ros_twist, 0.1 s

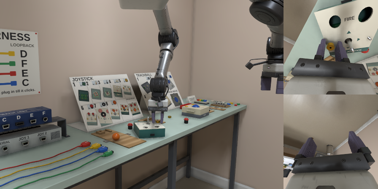R 537 87 247, 0 0 -100, 0 100 0, 94. L 91 289 64, 0 0 -100, -98 21 0, 30. Base. Camera -45 -825 362, 5 99 -15, 100 -5 1

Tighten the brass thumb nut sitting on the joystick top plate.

right_twist: {linear: {x: 0.000, y: 0.000, z: 0.000}, angular: {x: 0.00, y: 0.00, z: 0.00}}
right_gripper: {position: 0.094}
left_twist: {linear: {x: 0.003, y: 0.004, z: 0.001}, angular: {x: -0.01, y: 0.00, z: -0.09}}
left_gripper: {position: 0.031}
cmd_vel: {linear: {x: 0.000, y: 0.000}, angular: {z: 0.00}}
